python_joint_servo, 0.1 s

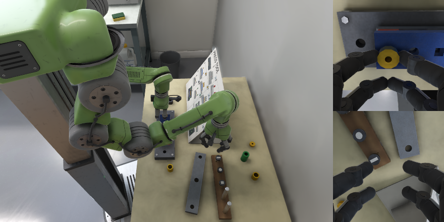R joints 4 -29 60 82 120 147 -17, 408 -220 151, 0 0 -100, -69 73 0, 35, tips 18 -26 146, 18 25 146, -18 25 146, -18 -26 147. L joints -35 -51 63 84 137 126 -120, 267 60 80, -7 3 -100, -37 -93 0, 19, tips 18 17 146, 18 -18 146, -18 -7 143, -18 6 143. Torso joints 828. Base. Camera 113 -603 927, 17 62 -77, 94 -32 -5
right.servo_j([0.068, -0.514, 1.043, 1.430, 2.098, 2.574, -0.299])
right.gripper.move(0.035)
right.move_thumb(0.018, -0.026, 0.146)
right.move_index(0.018, 0.025, 0.146)
right.move_middle(-0.018, 0.025, 0.146)
right.move_ring(-0.018, -0.026, 0.147)
left.servo_j([-0.618, -0.882, 1.100, 1.472, 2.387, 2.194, -2.101])
left.gripper.move(0.019)
left.move_thumb(0.018, 0.017, 0.146)
left.move_index(0.018, -0.018, 0.146)
left.move_middle(-0.018, -0.007, 0.143)
left.move_ring(-0.018, 0.006, 0.143)
torso.move(0.828)
base.move(0.000, 0.000, 0.000)

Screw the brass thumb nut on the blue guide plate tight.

right.gripper.move(0.034)
right.move_ring(-0.018, -0.025, 0.146)
left.servo_j([-0.618, -0.922, 1.170, 1.416, 2.377, 2.154, -2.562])
left.gripper.move(0.004)
left.move_thumb(0.018, 0.010, 0.144)
left.move_index(0.019, -0.005, 0.142)
left.move_middle(-0.018, -0.006, 0.142)
left.move_ring(-0.018, 0.005, 0.142)
